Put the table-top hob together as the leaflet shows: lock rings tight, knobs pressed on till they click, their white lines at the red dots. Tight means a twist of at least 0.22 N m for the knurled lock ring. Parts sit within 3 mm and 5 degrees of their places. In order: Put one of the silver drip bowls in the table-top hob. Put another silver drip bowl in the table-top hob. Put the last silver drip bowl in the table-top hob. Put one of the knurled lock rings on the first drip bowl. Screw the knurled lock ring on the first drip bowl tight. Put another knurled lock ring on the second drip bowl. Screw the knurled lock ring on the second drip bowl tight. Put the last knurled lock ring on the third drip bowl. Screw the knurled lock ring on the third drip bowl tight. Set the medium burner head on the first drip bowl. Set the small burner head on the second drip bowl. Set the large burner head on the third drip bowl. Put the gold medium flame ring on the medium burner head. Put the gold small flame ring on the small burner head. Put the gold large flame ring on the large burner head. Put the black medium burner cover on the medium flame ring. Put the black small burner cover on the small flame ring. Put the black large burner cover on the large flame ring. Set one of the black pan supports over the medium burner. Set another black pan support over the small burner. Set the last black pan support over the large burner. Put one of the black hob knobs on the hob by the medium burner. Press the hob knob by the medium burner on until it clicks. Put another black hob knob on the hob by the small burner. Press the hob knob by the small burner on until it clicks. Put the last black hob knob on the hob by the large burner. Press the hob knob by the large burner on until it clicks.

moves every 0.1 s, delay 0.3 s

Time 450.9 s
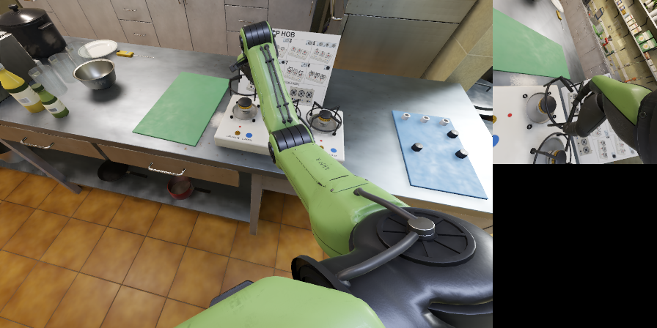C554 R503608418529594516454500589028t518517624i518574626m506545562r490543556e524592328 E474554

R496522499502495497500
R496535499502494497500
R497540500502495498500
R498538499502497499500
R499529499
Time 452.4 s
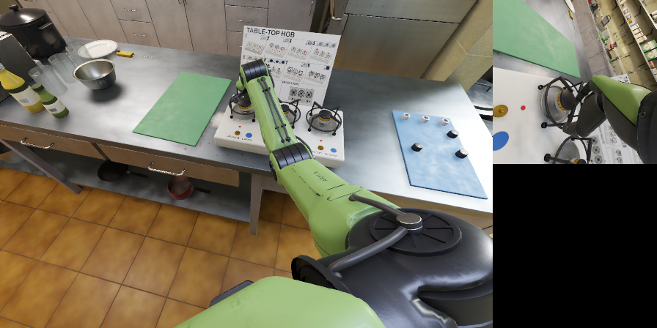C554 R502630418532592521447499585028t518517624i518574626m506545562r490543556e526602322 E474554

hold
hold
hold
hold
hold
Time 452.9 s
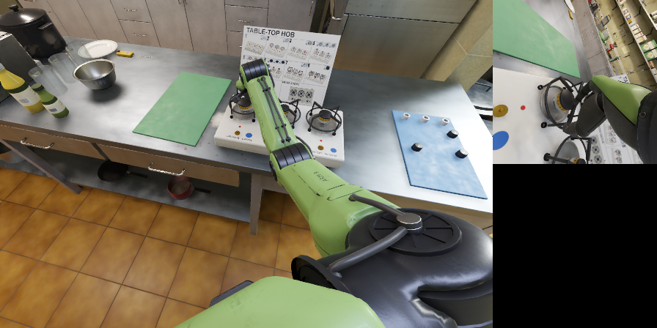C554 R502629418532592521447499585028t518517624i518574626m506545562r490543556e526602322 E474554

hold
hold
hold
hold
hold
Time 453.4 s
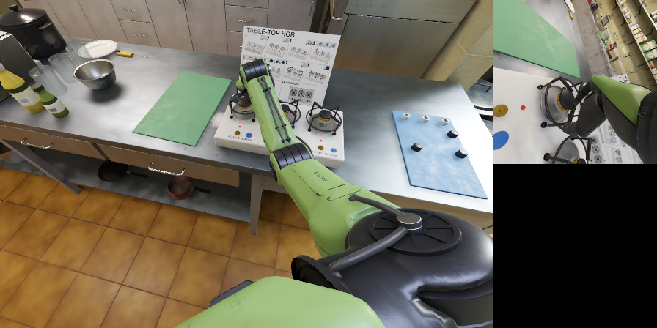C554 R502629418532592521447499585028t518517624i518574626m506545562r490543556e526602322 E474554

hold
R499500500
R499502500500499500500
R498503499
R498503499
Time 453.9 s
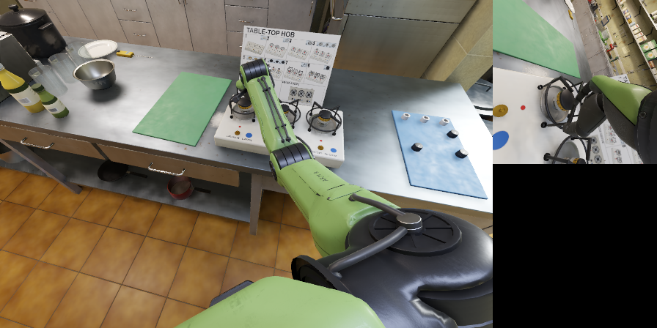C554 R502629418532592521447499585028t518517624i518574626m506545562r490543556e526602322 E474554

R499504499
R500504500
R500504500
R499504500
R499504499
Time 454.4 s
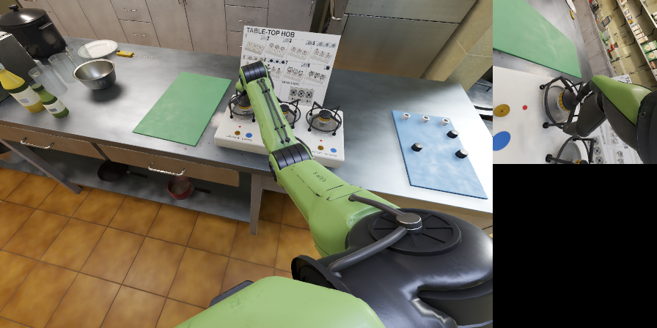C554 R501632418532592521446499584028t518517624i518574626m506545562r490543556e526602322 E474554

R500504499
hold
R500502499
hold
R500501500
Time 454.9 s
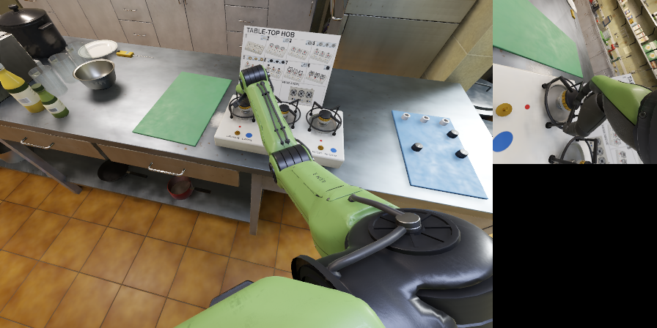C554 R501634418532592522446499584028t518517624i517574626m506545562r490543556e526603322 E474554

hold
R500500500500500500500
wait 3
Rt502523495i501480495
Rt500504500i500496500
Rt500499500i500501500
Rt500498500i500502500
Rt501497500i501503500
Rt500494500i500506500m500500502r500499501
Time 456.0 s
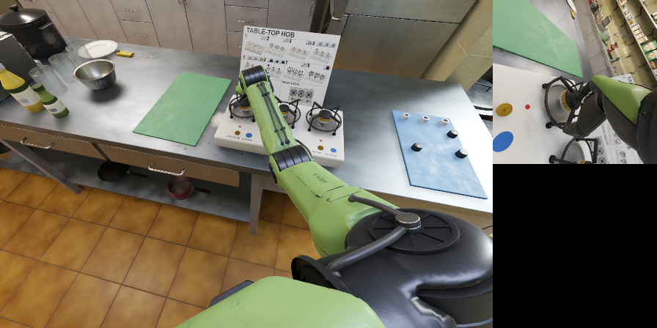C554 R501634418532592522446499584030t517515625i517575626m506545562r490543556e526603322 E474554

Rt499493500i499511500m500499506r500499505
Rt498496499i498511499m500498507r500497507
Rt498499500i498505500m500499507r500498507
Ri499499500m500500506r500499505
R500499500t499501500i500497500
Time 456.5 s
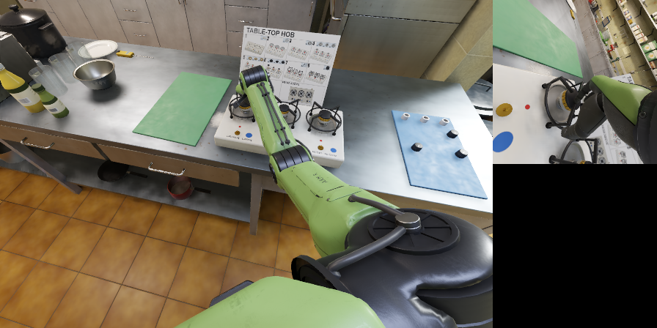C554 R501634418532592522446499584042t517508625i516586626m506544568r490541561e526603322 E474554

R500496500
R500493500i500499500
R500491500
R500490500
R500490500
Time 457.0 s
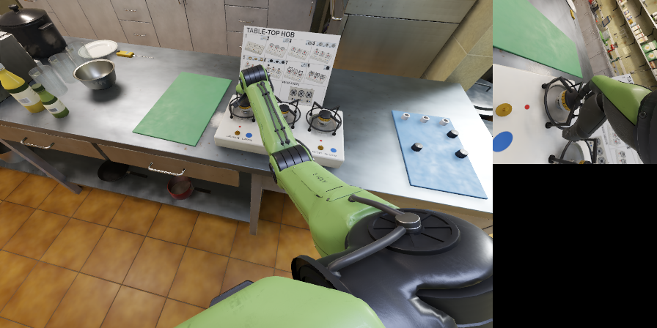C554 R501632418532592522446499584040t515509624i515585625m506543574r490540566e526603322 E474554

R500491500
R500491499500501500500
R501491498499502501500m500500501
R502490499498504503500
R502490499497507505500
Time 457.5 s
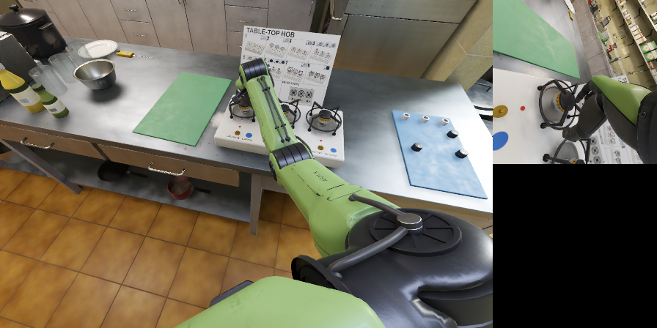C554 R501628418532592522446499584040t515509624i515585625m506543574r490540566e526601323 E474554

R503491498496510507500
R503492498496513508500
R504492497496514509500
R505493496496514509500
R506493495497515509500
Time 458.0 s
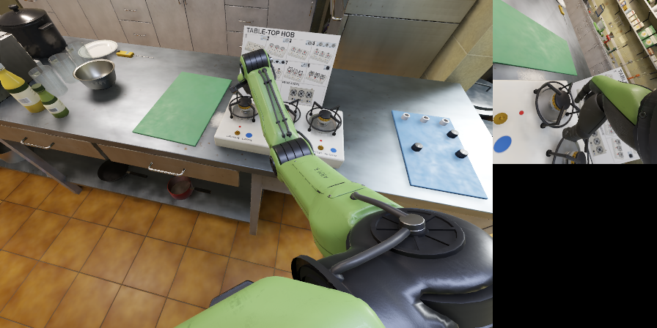C554 R502623417525596512460499592040t515509624i515585625m506543575r490540566e526599325 E474554

R506494495498516509500
R506496494498516509500
R506497493499516509500
R507498493499516509500
R507499493499513507500
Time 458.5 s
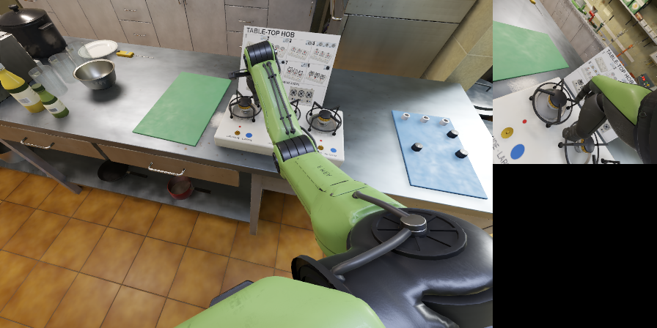C554 R505620414510599502487500599040t515509624i515585625m506543575r490540566e528598325 E474554

R506500493500508504500
R504501493
R502500496500501500500
hold
hold
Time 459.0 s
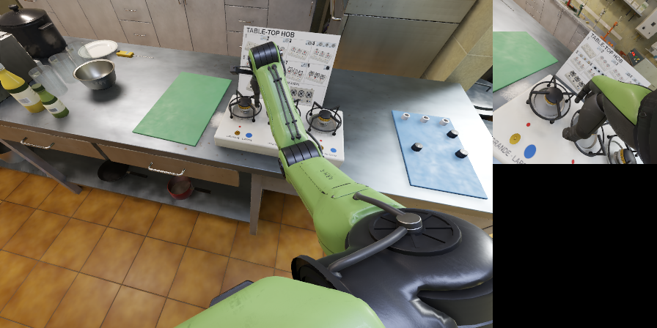C554 R507620410500600500506500600040t515509624i515585625m506543575r490540566e531601323 E474554

hold
hold
hold
R500501500
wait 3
B500500498
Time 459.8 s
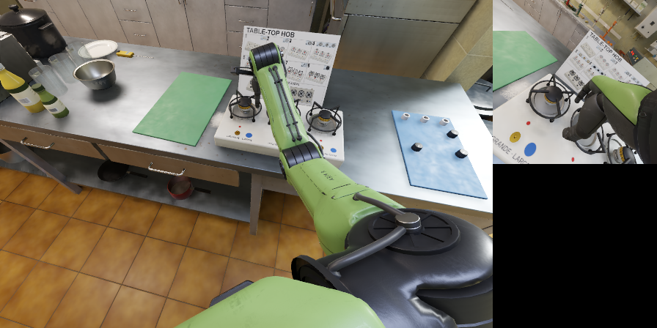C554 R508620410500600500507500600040t515509624i515585625m506543575r490540566e532602323 E474554

B498500488
B494500471
R502499499 B491500454
R504498498 B489501442
B488501434
B487501431
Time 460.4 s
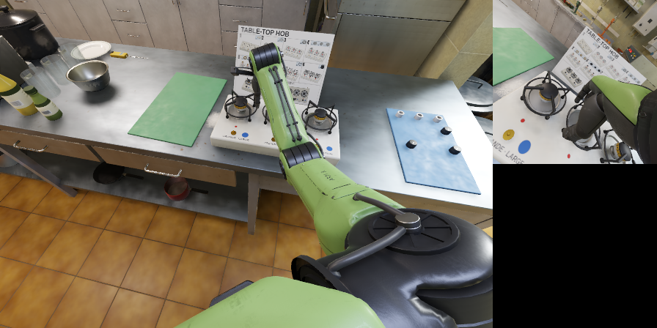C554 R508620410500600500507500600040t515509624i515585625m506543575r490540566e535601322 E474554

R499500500500500500500 B487501432
B488501437
B490501447
R499500500 B493500461
B496500477
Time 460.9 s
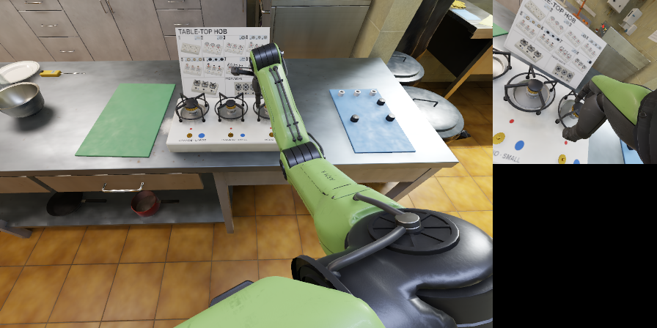C554 R508620410500600500507500600040t515509624i515585625m506543575r490540566e534601322 E474554

B500500490
R497500501 B509500488
B522500476
R501502502 B535499459
B546498446
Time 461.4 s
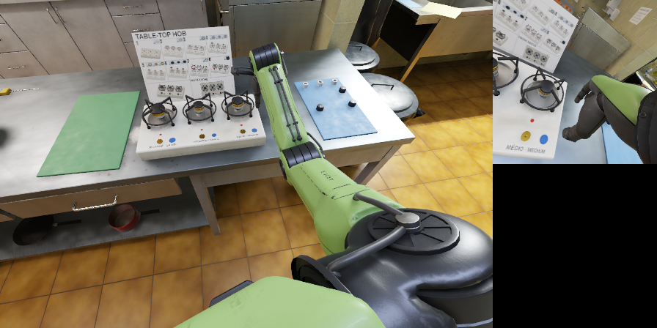C554 R508620410500600500507500600040t515509624i515585625m506543575r490540566e532602324 E474554

R501503503 B554497435
B561496429
R501500500 B564496425
B564496426
B562496428
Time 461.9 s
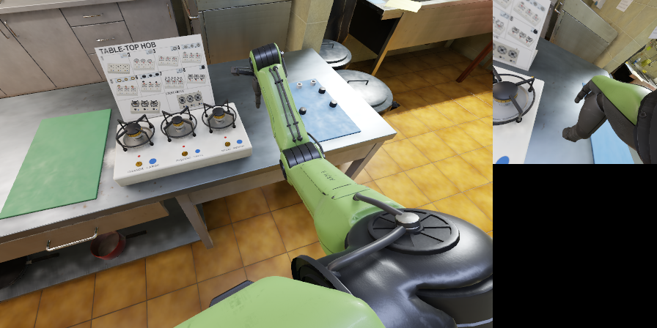C554 R508620410500600500507500600040t515509624i515585625m506543575r490540566e533602326 E474554

B557496433
B549497443
R501498498 B539498456
R500498498 B527499470
R499498498 B514499485
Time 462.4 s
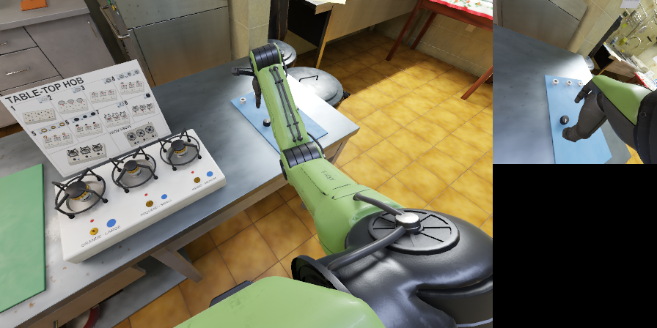C554 R509620410501600500507500600040t515509624i515585625m506543575r490540566e533602324 E474554

R499498497
hold
hold
hold
hold
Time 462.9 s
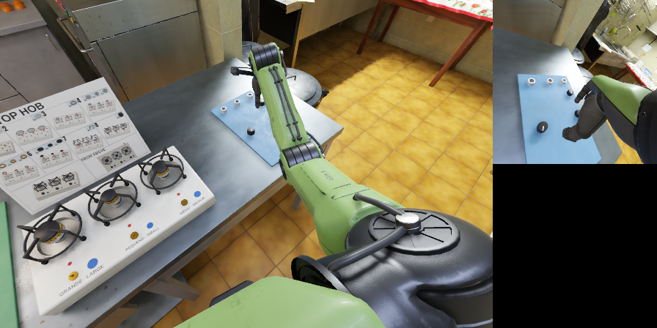C554 R508620410500600500507500600040t515509624i515585625m506543575r490540566e532601323 E474554

hold
hold
R499501499t500501500 B500500500
R494509501500498500500t500505500i500495500
R488520503500496500500
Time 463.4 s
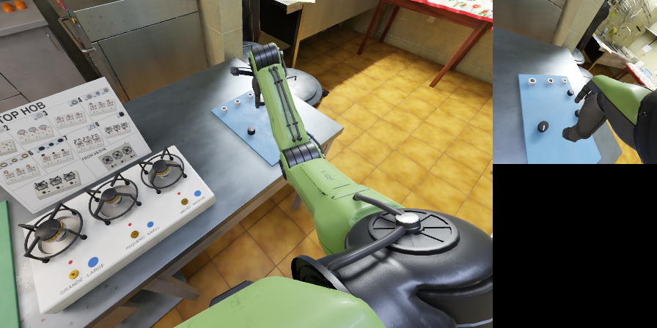C554 R508620410500600500507500600040t515509624i515585625m506543575r490540566e532602323 E474554

R487532503500495500500t500504500i500495500
R489541502500495500500t500503500i500497500
R493546501501496500500t501511499i501489499m500500497r500500498
R497546500t500502500i500497500m500500499r500500501
R499540500500498500500t500498500i500502500
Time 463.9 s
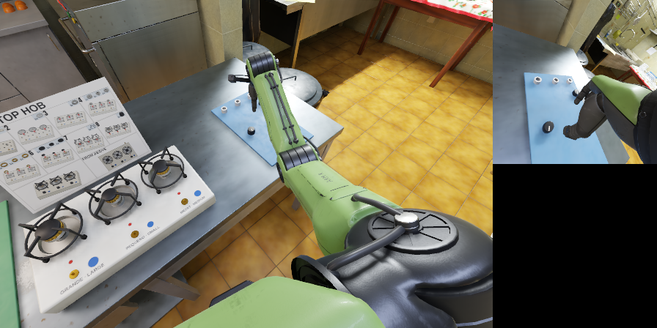C554 R504630411500600499501501600033t515514624i515579626m506543575r490540566e529604321 E474554

R500531500i499506500m500500502
R500517500m500500501
hold
hold
hold
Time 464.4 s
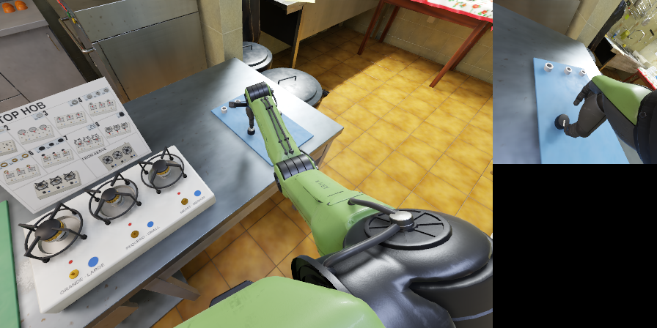C554 R502651411500600499497501600031t515515624i515578625m506543574r490540566e529608318 E474554

hold
R500510500501500500500
R500519500501499500500
R499523499500499500500
R499520500500499500500
R500512500
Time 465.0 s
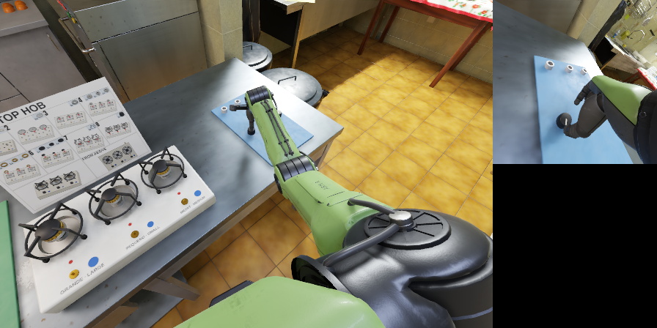C554 R503654411500600500497500600031t515515624i515579625m506543574r490540566e529608317 E474554

hold
hold
R500500499t500505500i500496500
Rt500513500i500488500
Ri500488500
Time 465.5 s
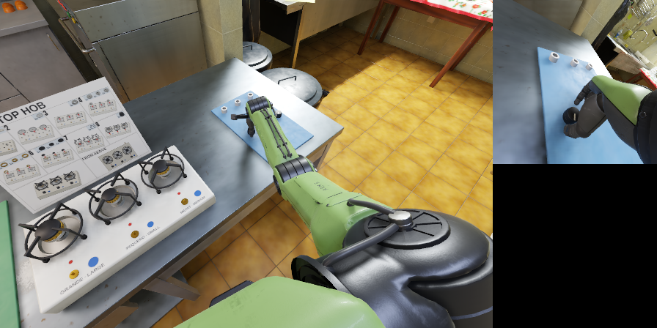C554 R502660411500600500495500600031t515515624i515579625m506543574r490540566e528608317 E474554

Rt500511500i501488500
Rt500501500i500497500
Rt501508498i502490498m500500498r500500498
Rt502516495i503483495m500500497r500500497
Rt502519494i503481494m500500497r500500497
R500498500t502521494i503479493m500500497r500500497
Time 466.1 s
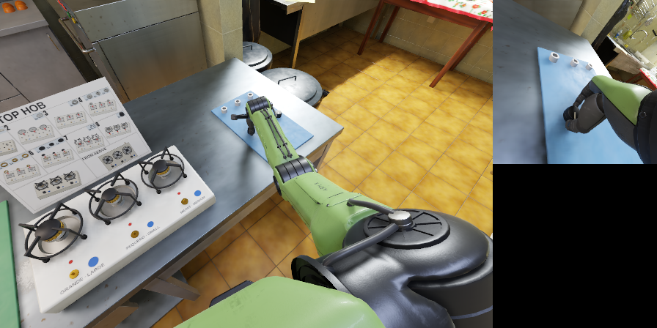C554 R502660411500600500495500600017t515524625i515569626m506543574r490541566e528609317 E474554

R500488500m500500497r500500497
R500474500500501500500i502480494m500500497r500500497
R500460500500502500500m500500497r500500497
R500451500500503500500
R499446500m500500497r500501497
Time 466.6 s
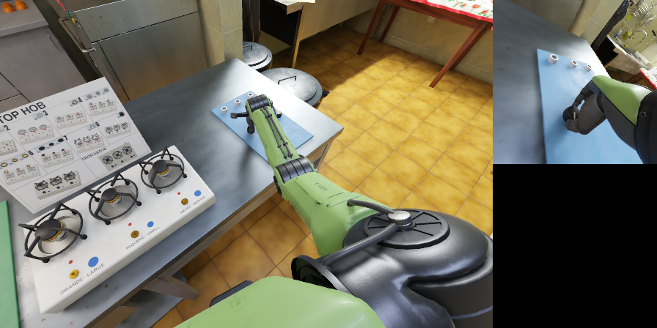C554 R502655411500600500496500600016t515525624i516568625m507544569r490541561e529609317 E474554

R498444498
R493448489m500500497r500501498
R486455477499497500500
R478470465499493500500m500501498r500501499
R473486456500490500500
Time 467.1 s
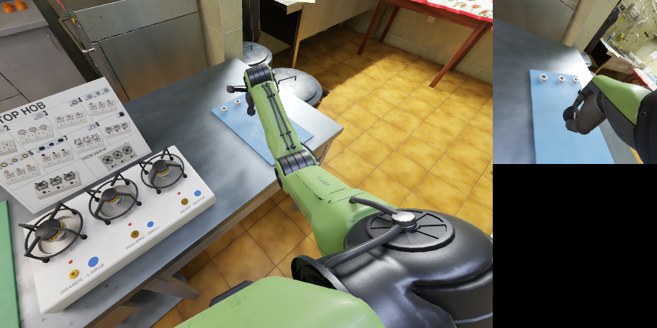C554 R501628409500600501499499600016t515525624i516568625m507544565r490542557e529605320 E474554

R470496451500487500500
R469500451499486500500
R469501451499484500500
R470502452499483500500
R472502457499484500500
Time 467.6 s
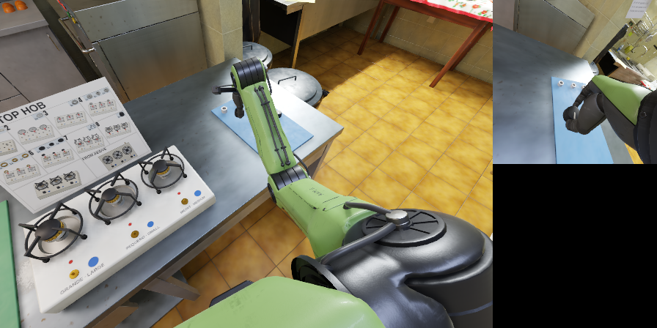C554 R489619387500600501480499598016t515525624i516568625m507545563r490543556e523614311 E474554

R477501465499486500500
R486501480499492500500
R494501493
hold
R499500500
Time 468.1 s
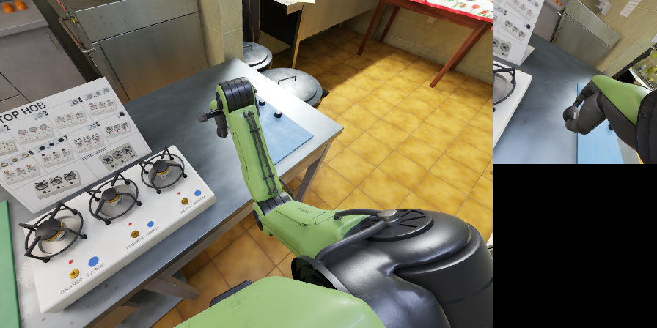C554 R478619368500600501457499590016t515525624i516568625m507545563r490543556e516620300 E474554

hold
hold
hold
R499500500
hold
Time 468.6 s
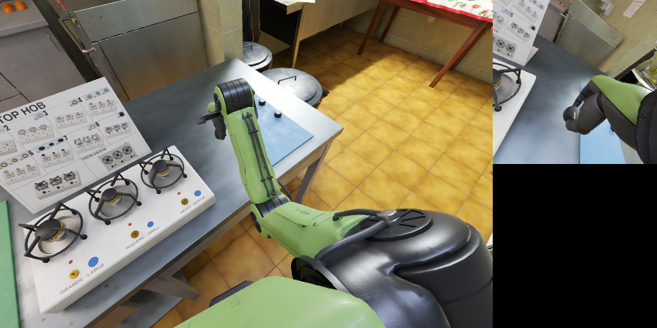C554 R477619367500600500457500590016t515525624i516568625m507545563r490543556e515620299 E474554

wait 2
B497500504
B487500516
B474499534
R500498496 B462498549
R500497495501499500500 B454498559
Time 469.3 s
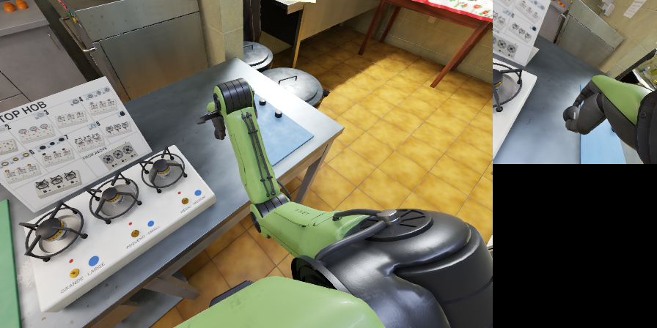C554 R477620367500600500457500590016t515525624i516568625m507545563r490543556e515620298 E474554

R500498497 B449497564
Rt503521494 B449497566
B453497561
B461498549
B472499534
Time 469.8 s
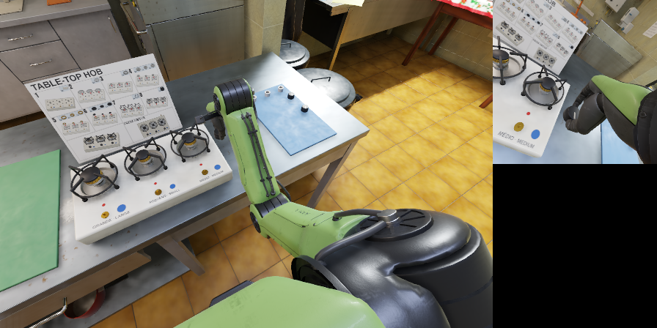C554 R476619367500600500456499590016t516525624i516568625m507545563r490543556e515620299 E474554

B486500517
R500502503
R500502504
hold
hold
